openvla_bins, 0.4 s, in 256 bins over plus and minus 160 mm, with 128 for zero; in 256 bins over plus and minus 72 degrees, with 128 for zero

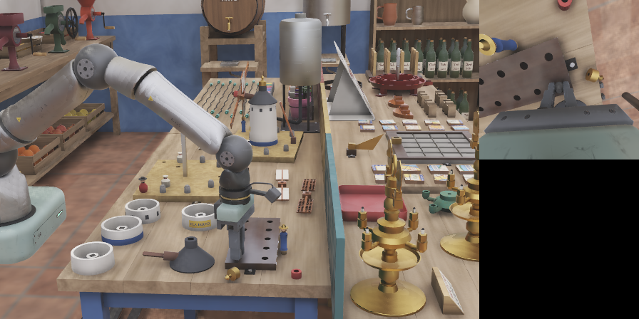R -5 201 1390, 3 95 31, -33 30 -90, 17. Base. Camera 647, -3 -95 -31

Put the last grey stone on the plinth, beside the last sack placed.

132 102 126 128 125 127 0 128 128 128
